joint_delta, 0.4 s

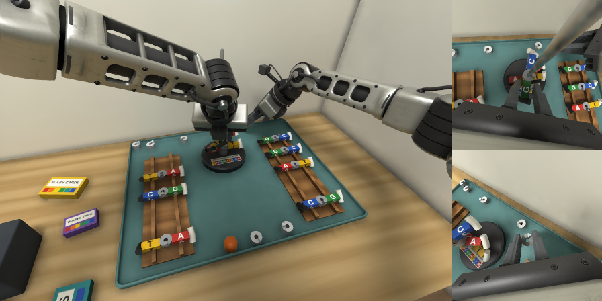R joints 79 40 -84 61 -74 51 -37, 648 -207 70, 42 49 -77, 76 -65 0, 23. L joints 114 -7 -124 78 -87 49 72, 534 -97 110, 49 -13 -86, -27 -96 0, 26. Torso joints 329. Base. Head -12 42. Camera 122 -18 429, 73 -16 -66, -21 -98 0

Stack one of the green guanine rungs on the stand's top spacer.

R615549419629384475814478 L543561519594488477463508 B500500500
